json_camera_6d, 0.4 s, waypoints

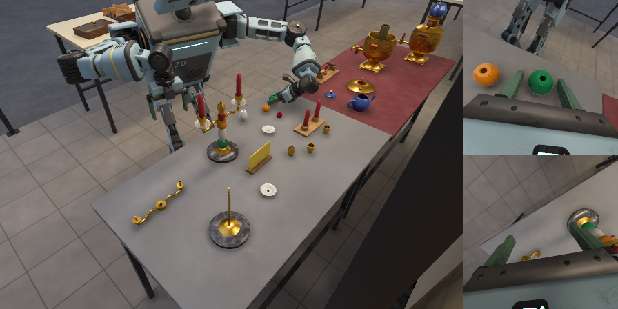R -227 -158 1061, 0 73 68, 88 -33 36, 110. L 210 -282 1462, -68 17 71, 51 -59 63, 67. Base. Camera 1565, 0 -73 -68
{"right": {"position": [-0.227, -0.158, 1.061], "rotation": [-0.483, -0.596, 0.641, 0.875, -0.326, 0.357], "gripper": 0.110}, "left": {"position": [0.210, -0.282, 1.462], "rotation": [-0.525, -0.791, -0.314, 0.511, -0.587, 0.628], "gripper": 0.067}, "base": [0.000, 0.000, 0.000]}

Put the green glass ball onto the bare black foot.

{"right": {"position": [-0.227, -0.157, 1.062], "rotation": [-0.483, -0.596, 0.641, 0.875, -0.326, 0.357], "gripper": 0.110}, "left": {"position": [0.210, -0.283, 1.462], "rotation": [-0.525, -0.791, -0.314, 0.510, -0.588, 0.628], "gripper": 0.040}, "base": [0.000, 0.000, 0.000]}
